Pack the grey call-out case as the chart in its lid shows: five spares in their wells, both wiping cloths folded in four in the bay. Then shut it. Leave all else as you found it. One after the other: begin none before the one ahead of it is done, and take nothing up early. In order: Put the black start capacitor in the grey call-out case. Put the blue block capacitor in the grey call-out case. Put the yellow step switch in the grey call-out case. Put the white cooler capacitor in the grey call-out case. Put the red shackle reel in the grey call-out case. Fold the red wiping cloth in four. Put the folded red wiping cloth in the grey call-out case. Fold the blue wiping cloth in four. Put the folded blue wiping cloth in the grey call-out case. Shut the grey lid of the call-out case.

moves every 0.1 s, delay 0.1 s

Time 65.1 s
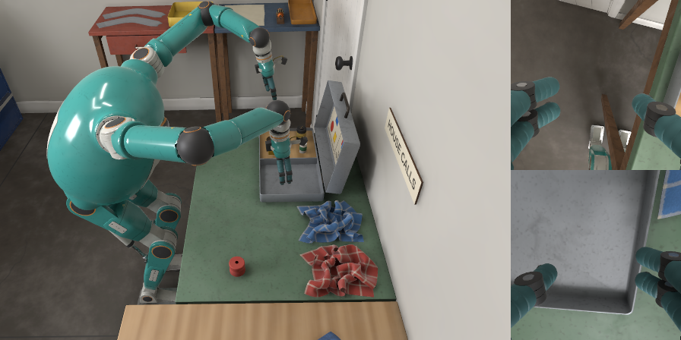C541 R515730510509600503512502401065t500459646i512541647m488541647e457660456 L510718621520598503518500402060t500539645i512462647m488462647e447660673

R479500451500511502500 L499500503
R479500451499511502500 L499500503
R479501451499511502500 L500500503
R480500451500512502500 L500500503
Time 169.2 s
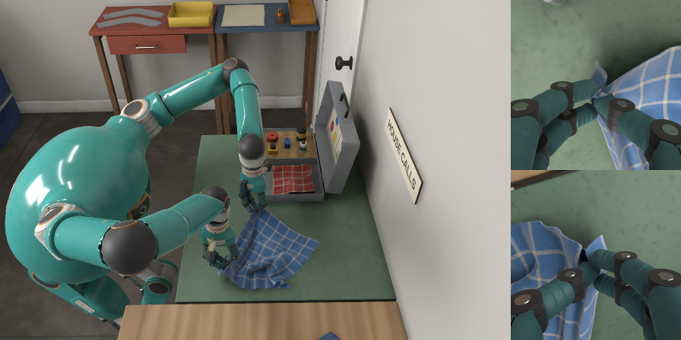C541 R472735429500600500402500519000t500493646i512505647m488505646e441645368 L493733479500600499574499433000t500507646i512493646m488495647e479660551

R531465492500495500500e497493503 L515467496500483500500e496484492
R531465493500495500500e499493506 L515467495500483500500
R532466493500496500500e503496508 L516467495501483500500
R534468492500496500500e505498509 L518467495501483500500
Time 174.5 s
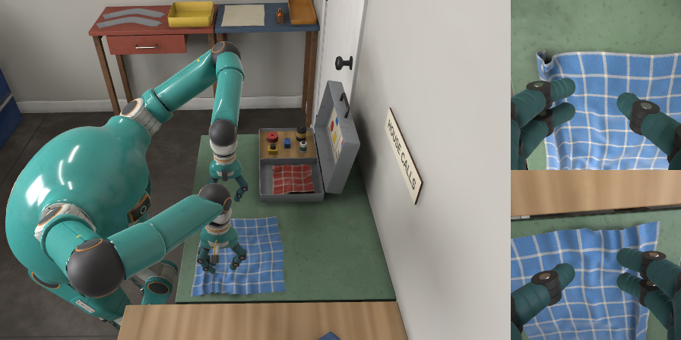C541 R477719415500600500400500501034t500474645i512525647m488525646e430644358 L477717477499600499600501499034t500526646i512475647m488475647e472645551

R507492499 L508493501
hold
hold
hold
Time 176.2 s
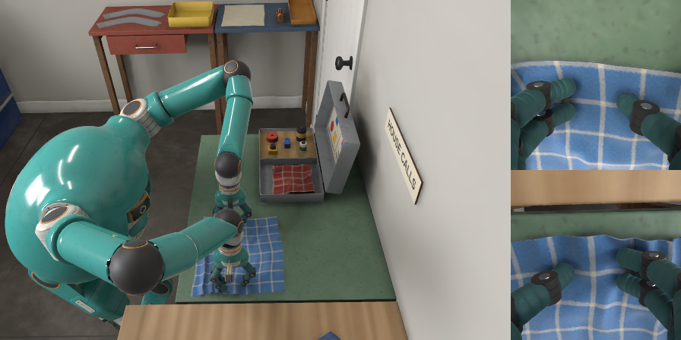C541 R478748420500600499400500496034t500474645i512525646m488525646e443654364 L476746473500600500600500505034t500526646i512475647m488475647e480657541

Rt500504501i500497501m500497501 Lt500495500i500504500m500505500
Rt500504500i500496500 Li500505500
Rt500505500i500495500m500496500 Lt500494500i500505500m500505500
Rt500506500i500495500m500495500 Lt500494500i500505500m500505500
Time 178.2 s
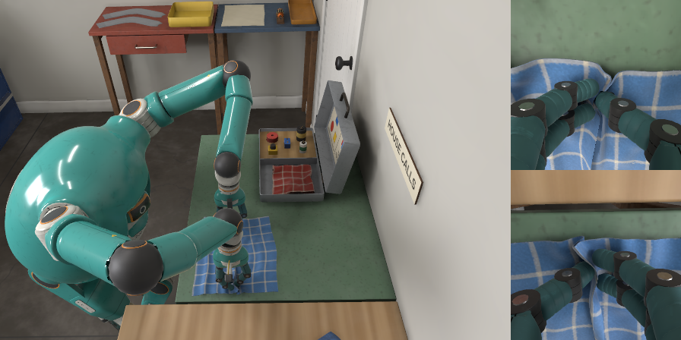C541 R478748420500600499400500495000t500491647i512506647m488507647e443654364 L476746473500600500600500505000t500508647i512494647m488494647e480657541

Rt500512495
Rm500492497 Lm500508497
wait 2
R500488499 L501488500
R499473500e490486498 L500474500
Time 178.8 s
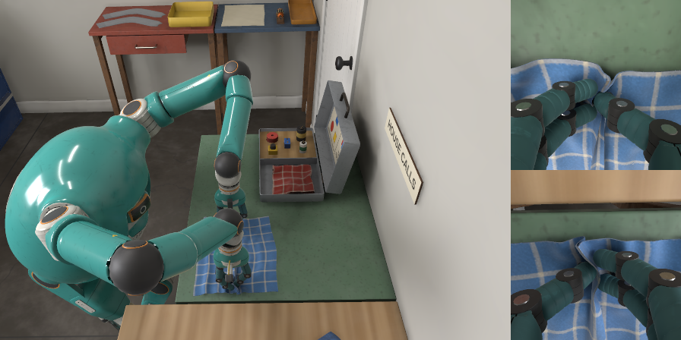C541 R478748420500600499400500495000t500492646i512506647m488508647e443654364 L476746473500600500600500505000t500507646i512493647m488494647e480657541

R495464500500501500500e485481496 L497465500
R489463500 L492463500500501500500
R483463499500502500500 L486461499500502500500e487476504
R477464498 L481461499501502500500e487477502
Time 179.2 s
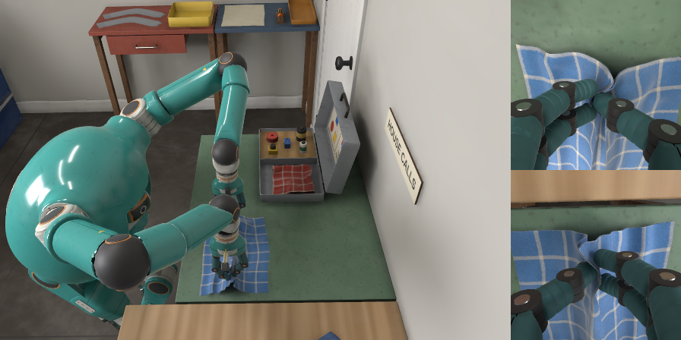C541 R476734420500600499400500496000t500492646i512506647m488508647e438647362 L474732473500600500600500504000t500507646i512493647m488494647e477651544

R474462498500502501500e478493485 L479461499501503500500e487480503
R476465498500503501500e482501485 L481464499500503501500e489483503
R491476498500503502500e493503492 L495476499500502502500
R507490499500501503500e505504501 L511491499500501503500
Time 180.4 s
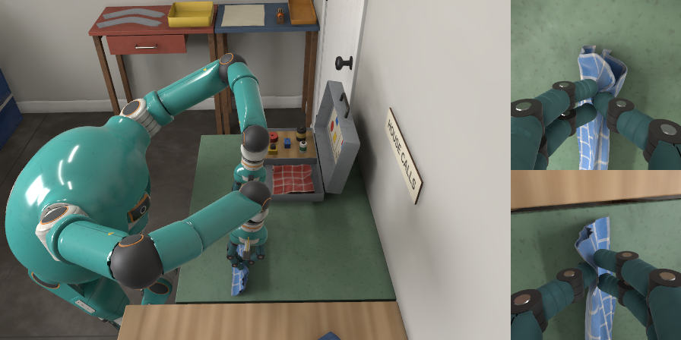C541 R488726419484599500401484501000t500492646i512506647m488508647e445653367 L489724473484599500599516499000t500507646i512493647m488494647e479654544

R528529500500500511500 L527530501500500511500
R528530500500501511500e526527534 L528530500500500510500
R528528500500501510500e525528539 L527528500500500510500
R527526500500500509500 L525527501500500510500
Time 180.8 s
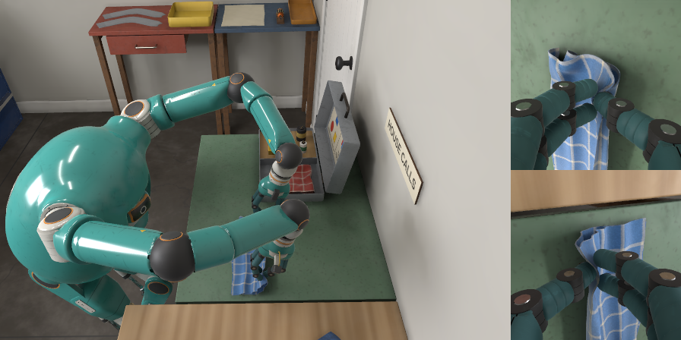C541 R500739418467594500406467501000t500492646i512506647m488508647e458665380 L501736473467594500594533499000t500507646i512493647m488494647e484667537

R517517500500500506500 L516518501500500506500e505518482
R506506500 L507506500e501503492
Le500498498
R500500499
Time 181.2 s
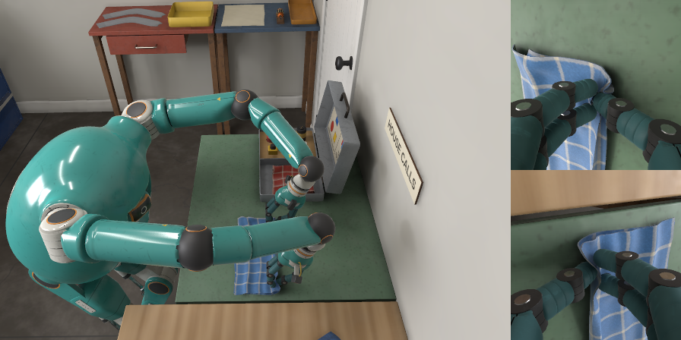C541 R507746418457590501410457501000t500492646i512506647m488508647e464675392 L508744473458591500591542499000t500507646i512493647m488494647e486675529

hold
hold
hold
Rm500493497
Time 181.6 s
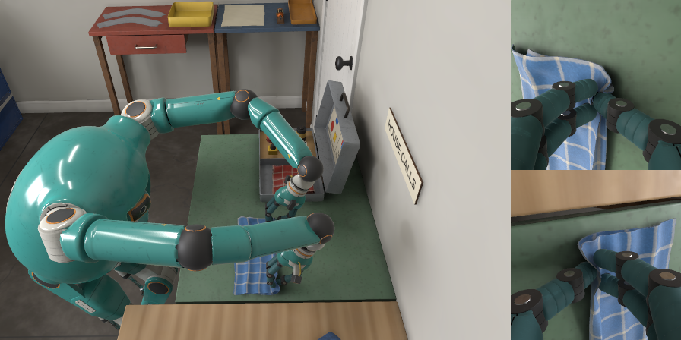C541 R507746418458591500409458501000t500492646i512506647m488508647e464675392 L508744473458591500591542499000t500507646i512493647m488494647e486675529

Rt500502498i500500499m500500499 Lt500499497i500500498m500500498
Rt500488499i500513500m500512500 L500499500t500513499i500487499m500487499
Rt500479500i500519500m500519500 Lt500521500i500481500m500481500
Rt500480500i500520500m500518500 Lt500520501i500481501m500480501
Lm500487500
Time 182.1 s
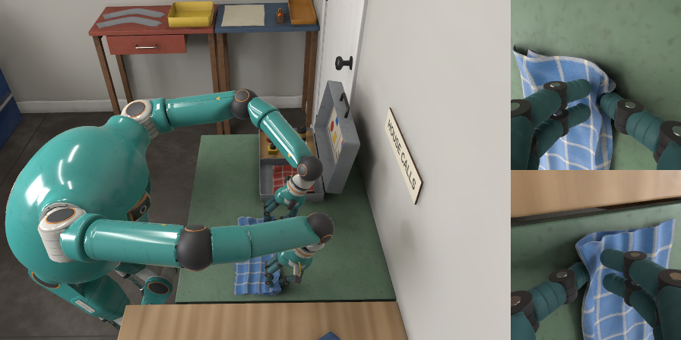C541 R507746418458591500409458501016t500483646i512515647m488517647e464675392 L508744473458591501591542499015t500517645i512484646m488485646e486675529

hold
Ri500502500 L500501500t500505500
R500500500
Lt500505500
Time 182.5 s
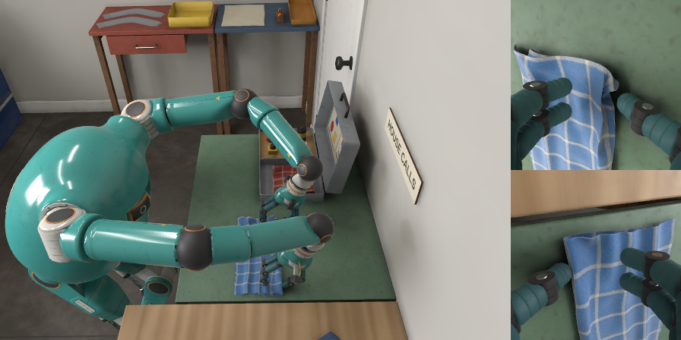C541 R507746418458591500409458501040t500471645i512528647m488528647e464675392 L507743473458591500591542499038t500527645i512472647m488472646e486675529

Lt500505501
Lt500505501
R500499500
L500500500t500505501
R501498500 L501498500
R504492500 L505492500t500505501
R507484500 L508485499t500503501
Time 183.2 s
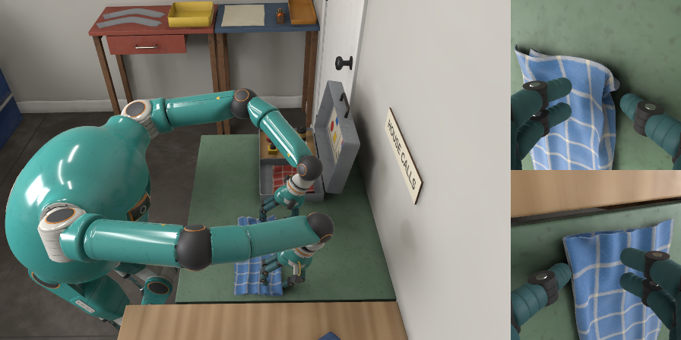C541 R507745418458591500409458501040t500471645i512528647m488528647e464674392 L508743473458591501591542499042t500531645i512472647m488472646e486674529

R507479497500500499500 L506481496499504499500t500498500
R505476492500500496500 L503479492498512498500t500497500
R501471481500500489500 L498479484495524495500
R496467472500499484500 L494479478492534493500t500498500
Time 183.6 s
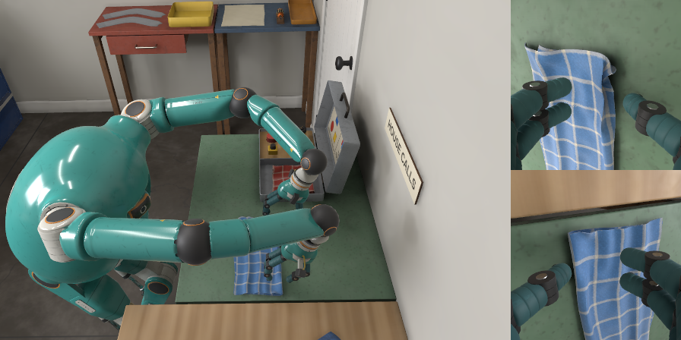C541 R510737417460592500408460502040t500471645i512528647m488528647e463671392 L510735471459591502591541491042t500531646i512472647m488472646e486672526

R493465468500499483500 L491479476492538492500
R493466468500500483500 L490480477492538491500
R494466468500500482500 L490480476491538491500
R494469471500500484500 L490480476491539492500
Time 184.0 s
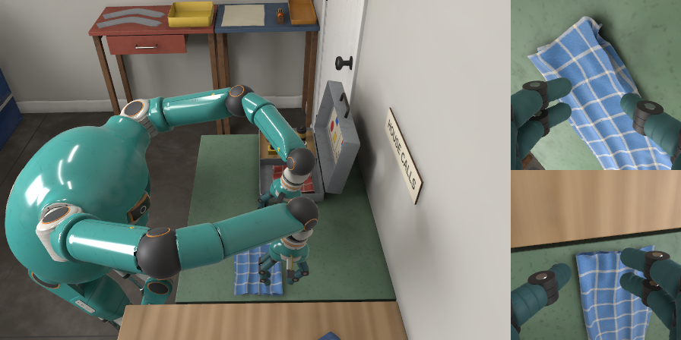C541 R509722404484599500401484501040t500471645i512528647m488528647e450656372 L507726462474596509576526441040t500529646i512472647m488472646e484666521

R496481482500500490500 L490480477491539492500e495485495
L491481477491538492500
L491481478492538492500
L492482479492535492500
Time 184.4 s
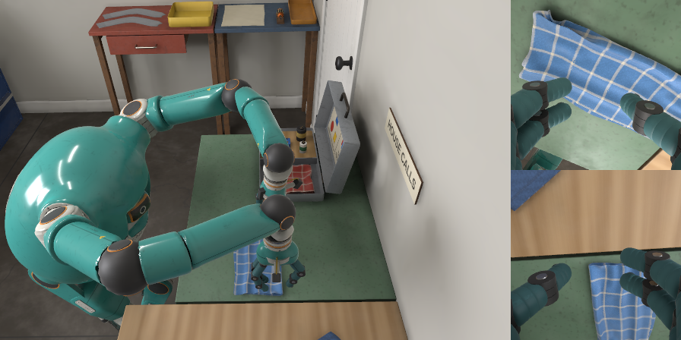C541 R507714396501600500400501501040t500471645i512528647m488528647e440651362 L503718451492599506532509406040t500529646i512472647m488472646e482660518

L495489487495521495500
L498496496
hold
hold
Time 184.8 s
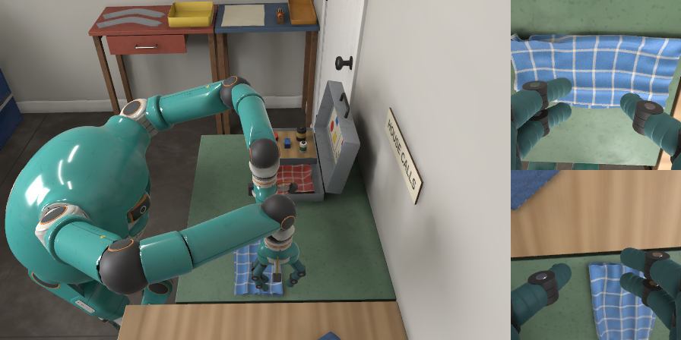C541 R507714396500600499400500501040t500471645i512528647m488528647e440651363 L501713446500600500499500400040t500529646i512472647m488472646e482658518

L494523501500499501500
L489545502500498501500
L487554503500498501500
R500500500 L488551502499498500500e506521505
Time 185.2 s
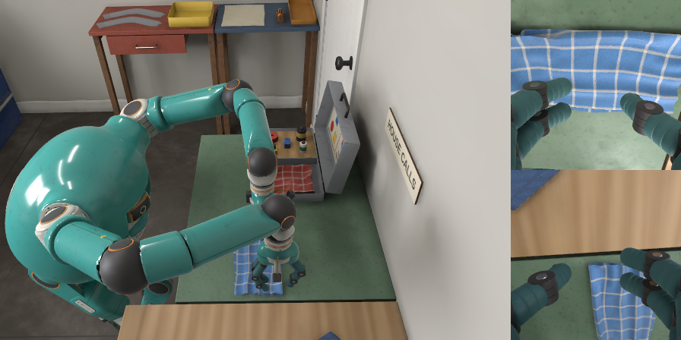C541 R507714396500600499400500501040t500471645i512528647m488528647e440651363 L498725446500600500501500400040t500529646i512472647m488472646e484665519

L490545502499498500500e504516503
Re499497501 L494536501e503515499
L497526500
L500516500
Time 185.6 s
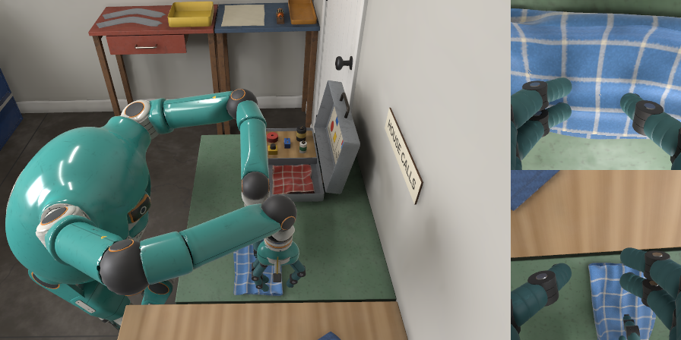C541 R507714396500600499400500501040t500471645i512528647m488528647e440650363 L494743447500600500503500400040t500529646i512472647m488472646e486672519

L500508500
L500503500
hold
hold
Lt500494500i500505500m500505500
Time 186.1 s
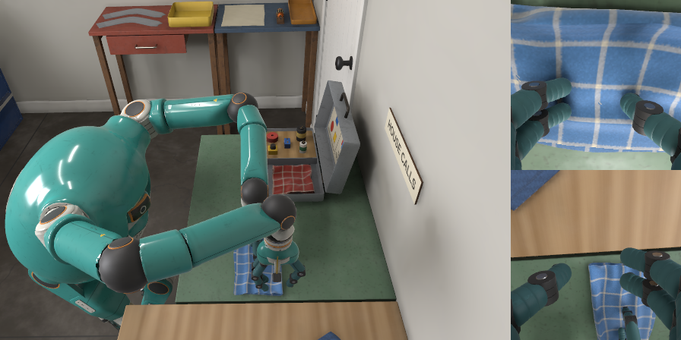C541 R507714396500600499400500501040t500471645i512528647m488528647e440650363 L494746447500600500503500400040t500529646i512472647m488472646e486672519

hold
hold
Lt500494500i500505500m500505500
Lt500494500i500505500
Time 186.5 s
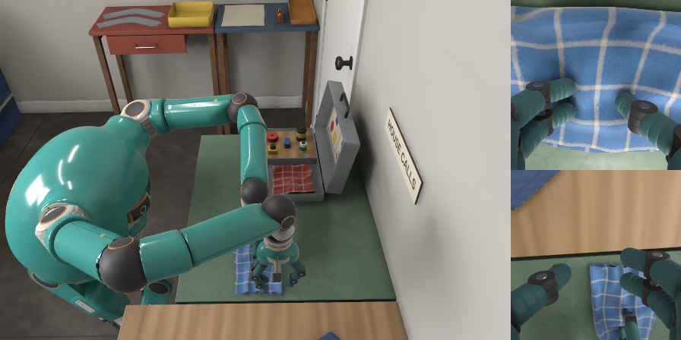C541 R507714396500600499400500501040t500471645i512528647m488528647e440651363 L494746446500600500503500400032t500524646i512475646m488476646e486672519

Lt500494499m500505500
Lt500494499i500505500m500505500
Lt500494500i500505500
Lm500505500
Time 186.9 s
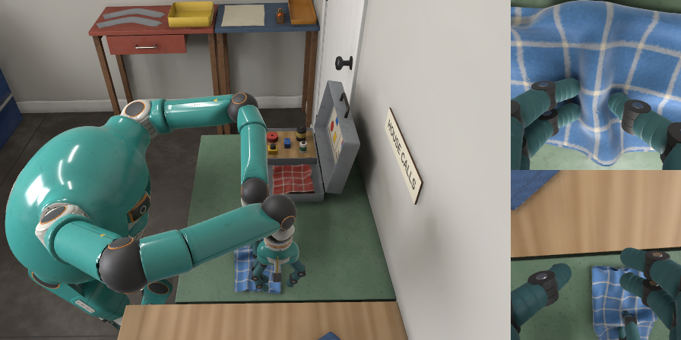C541 R507714396500600499400500501040t500471645i512528647m488528647e440651363 L494746447500600500503500400019t500517645i512481646m488481646e486672520

Lt500496500i500504500
Lt500495500i500504500m500505500
Lt500495500i500504500m500505500
Lt500495500i500504500
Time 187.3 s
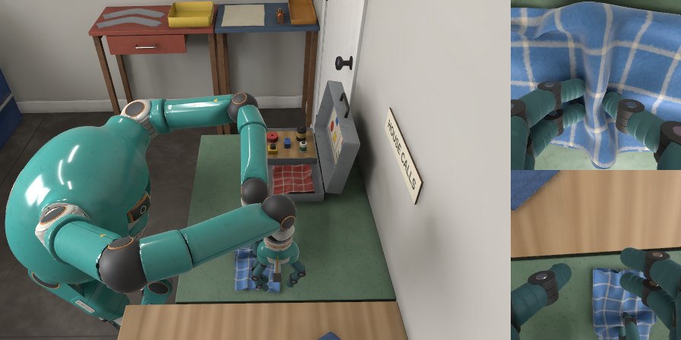C541 R507714396500600499400500501040t500471645i512528647m488528647e440651363 L494746446500600499503499400012t500513646i512484646m488485646e486672519

Lt500495500i500504500m500505500
Lt500494500i500505500m500505500
Lt500494500i500505500m500505500
Lt500500499i500505500m500506500
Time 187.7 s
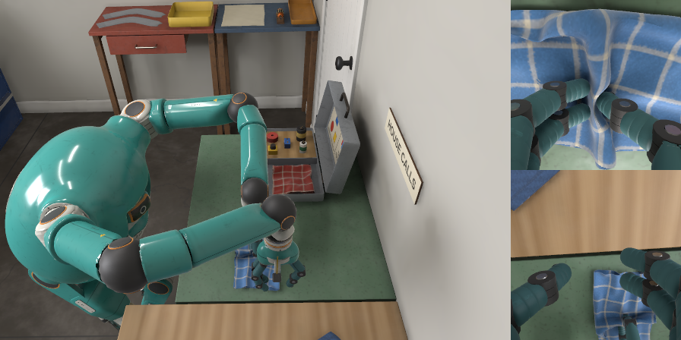C541 R507714396500600499400500501040t500471645i512528647m488528647e440650363 L494746446500600499503499400003t500509646i512487647m488489647e486672520

Lt500501499i500506499m500506499
Li500506499m500502499
Li500506500
hold
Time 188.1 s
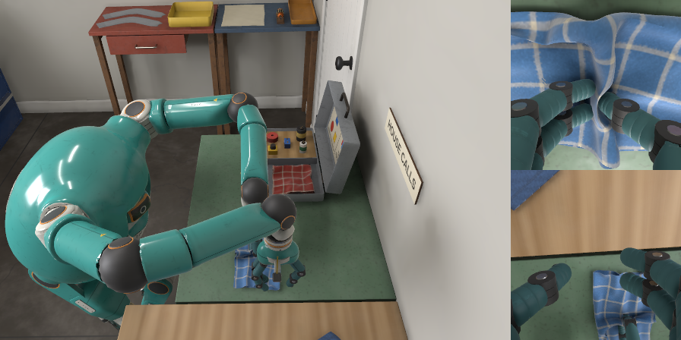C541 R507714396500600499400500501040t500471645i512528647m488528647e440651363 L494746447500600499503499400002t500510646i512492647m488491647e486672520

Li500501500
Lt500496499i500503499m500504499
Lt500492497i500505497m500506498
Lt500491496i500507497m500507497
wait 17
L501488500
L501474500
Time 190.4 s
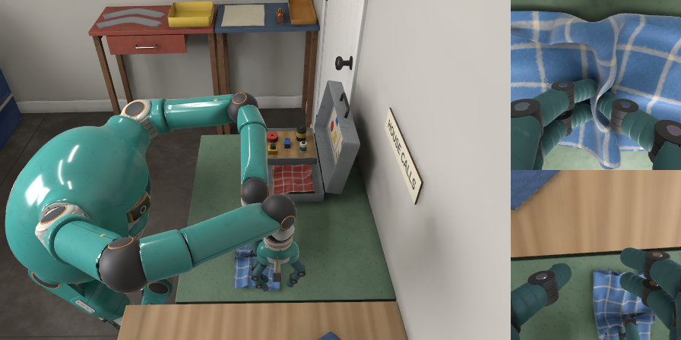C541 R507714396500600499400500501040t500471645i512528647m488528647e440651363 L494745447500600500503500400000t500509645i512493647m488491646e486672520

L500466501500497500500
L498466503500494500500
L496465506501489500500
L495465509501484500500
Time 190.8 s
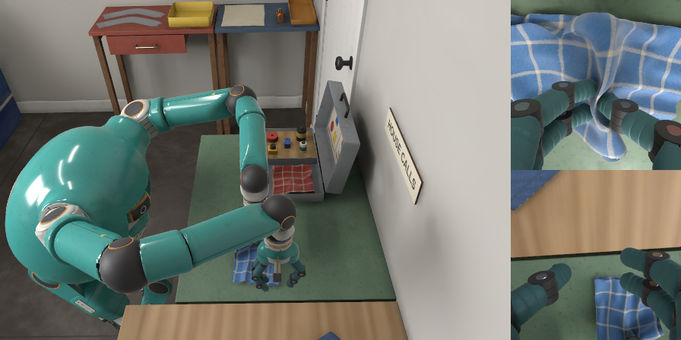C541 R507714396500600499400500501040t500471645i512528647m488528647e440650363 L494733447500600499508499400000t500509645i512493647m488491646e484666521

L494465510500482501500
L494466510500481501500
L494469511501481500500e491477510
L494472515501481500500
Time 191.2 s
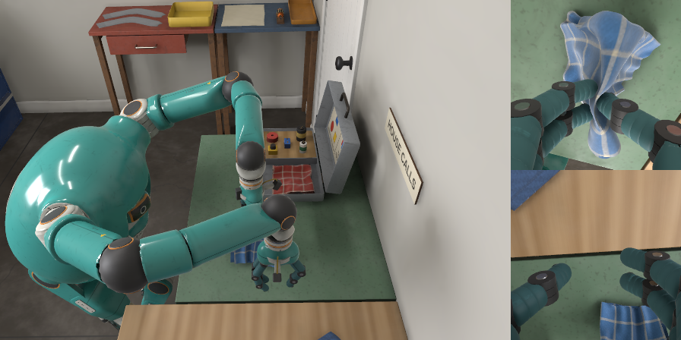C541 R507714396500600499400500501040t500471645i512528647m488528647e440651363 L491716452499600500536500407000t500509645i512493647m488492646e481655527

L493478527500478500500
L491486540500475500500
L491494549500473501500
L491498552501473501500
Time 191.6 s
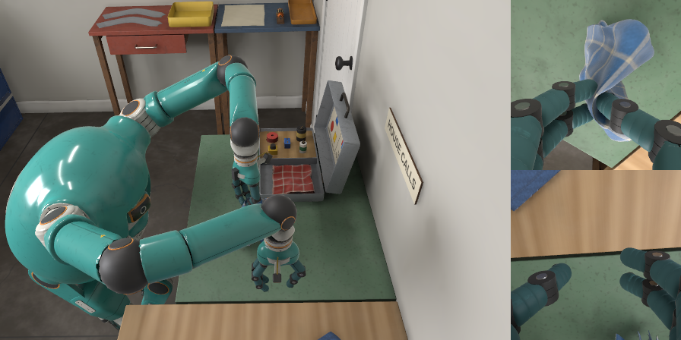C541 R507714396500600500400500501040t500471645i512528647m488528647e440651363 L488708463500600499562500422000t500509645i512494646m488492646e478650537

L491500552501473501500
L491500552501473501500e478498548
L491500553501473500500e474500548
L491500553501473500500e472504546
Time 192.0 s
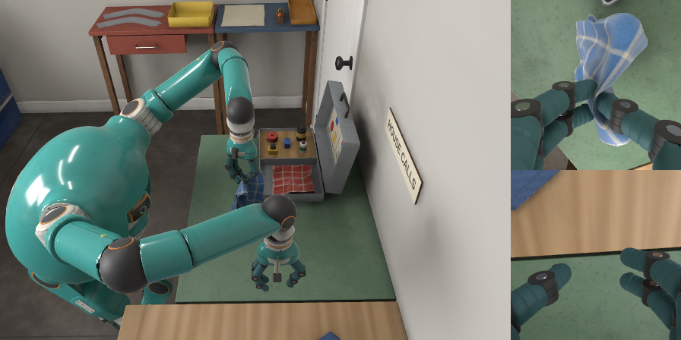C541 R507714396500600500400500501040t500471645i512528647m488528647e440651363 L484708489500600499591500458000t500509645i512494646m488492646e467649565

L493500552501473501500e470508545
L497501551501474501500e469509540
L507503544501482500500
L518505535501492500500
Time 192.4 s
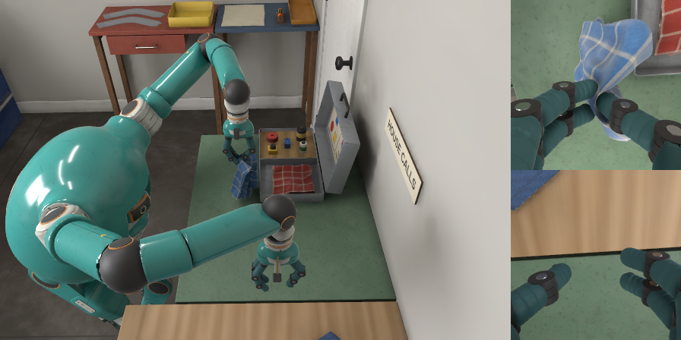C541 R507714396500600500400500501040t500471645i512528647m488528647e440651363 L482708509499600499600500492000t500509645i512494646m488492646e457652579

L526508527
L531509521
L534510513
L536510506
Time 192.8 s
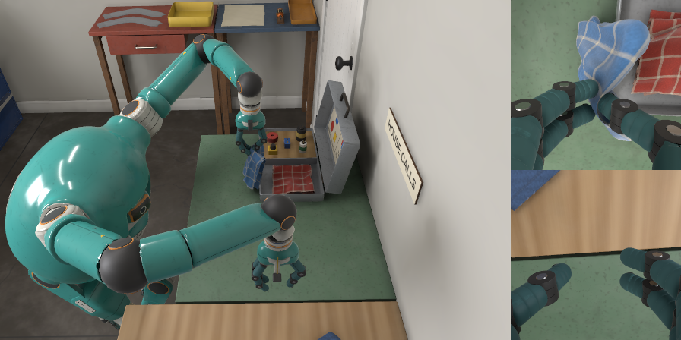C541 R507714396500600499400500501040t500471645i512528647m488528647e440651363 L493711522499600500600501499000t500509645i512494646m488492646e454656585

L537510502
L538511500
L537512500e517502484
L535515501e516502484
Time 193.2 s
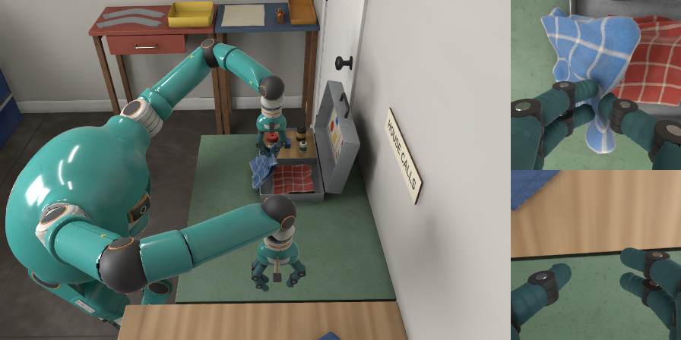C541 R507714396500600499400500501040t500471645i512528647m488528647e440651363 L511716523499600500600501499000t500509645i512494646m488492646e463658578

L530518500
L524523500
L521525500
L520526501
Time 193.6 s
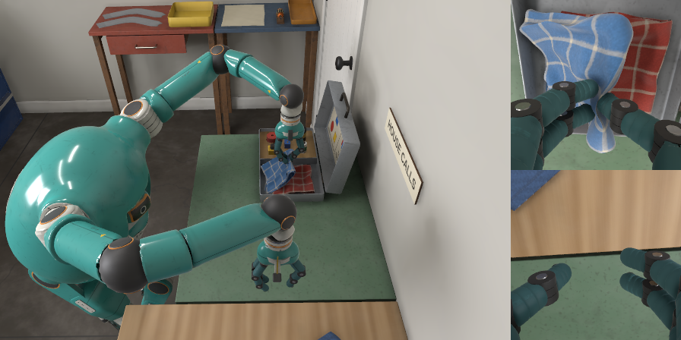C541 R507714396500600499400500501040t500471645i512528647m488528647e440650363 L523725523499600500600501499000t500509645i512494646m488492646e469662572

L520526500
L520526500
L520526500
L519524500
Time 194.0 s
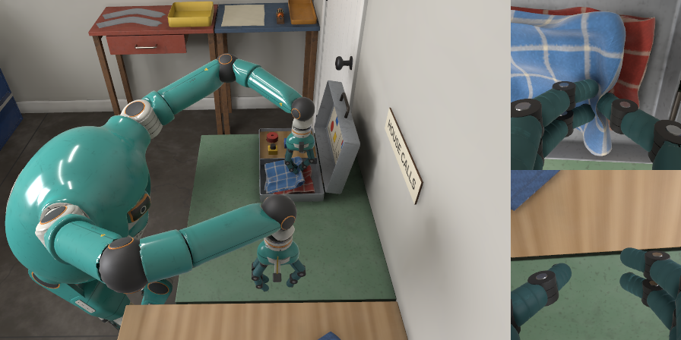C541 R507714396500600499400500501040t500471645i512528647m488528647e440650363 L531735523499600500600501499000t500509645i512494646m488492646e473666568

L512515500
L504505500
hold
hold
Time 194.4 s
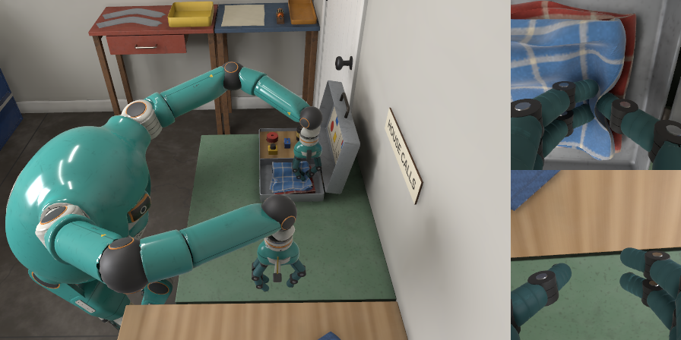C541 R507714396500600499400500501040t500471645i512528647m488528647e440650363 L536742523499600500600501499000t500509645i512494646m488492646e476670564

hold
Lt500493497m500505498
Lt500497498i500501498m500501499
Lt500505500i500493500m500494500
Lt500511501i500488501m500489501
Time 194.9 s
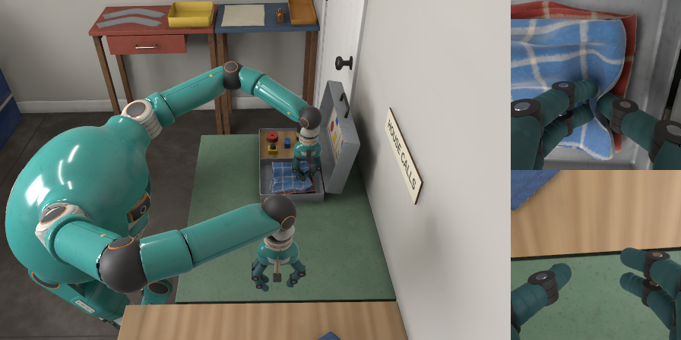C541 R507714396500600499400500501040t500471645i512528647m488528647e440650363 L536742523499600500600501499000t500509645i512493646m488492646e476670564

Lt500511501i500488501m500489501
Lm500493501
Li500497500
hold
